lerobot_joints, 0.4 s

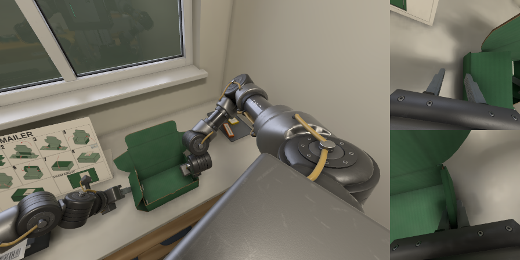R joints 74 45 -121 122 -57 -57 -3, 420 -317 792, 43 -12 -90, -27 -96 0, 10. L joints 72 17 -106 98 -32 -27 -47, 507 -36 835, 29 -53 -80, -43 -82 38, 44. Torso joints 773. Base. Camera 106 -53 1471, 51 -49 -71, -69 -72 0
{"right_j1.pos": 74.2, "right_j2.pos": 44.6, "right_j3.pos": -120.6, "right_j4.pos": 122.3, "right_j5.pos": -56.7, "right_j6.pos": -57.1, "right_j7.pos": -3.4, "right_grip.pos": 9, "left_j1.pos": 72.4, "left_j2.pos": 16.5, "left_j3.pos": -105.9, "left_j4.pos": 98.2, "left_j5.pos": -32.3, "left_j6.pos": -27.1, "left_j7.pos": -47.0, "left_grip.pos": 40, "t1.pos": 772.8, "forward.pos": 0.0, "left.pos": 0.0, "turn_left.pos": 0.0}

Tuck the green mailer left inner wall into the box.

{"right_j1.pos": 71.5, "right_j2.pos": 45.2, "right_j3.pos": -121.2, "right_j4.pos": 121.3, "right_j5.pos": -49.4, "right_j6.pos": -62.8, "right_j7.pos": -11.0, "right_grip.pos": 8, "left_j1.pos": 71.8, "left_j2.pos": 17.1, "left_j3.pos": -105.5, "left_j4.pos": 97.3, "left_j5.pos": -29.7, "left_j6.pos": -24.7, "left_j7.pos": -49.8, "left_grip.pos": 40, "t1.pos": 771.5, "forward.pos": 0.0, "left.pos": 0.0, "turn_left.pos": 0.0}
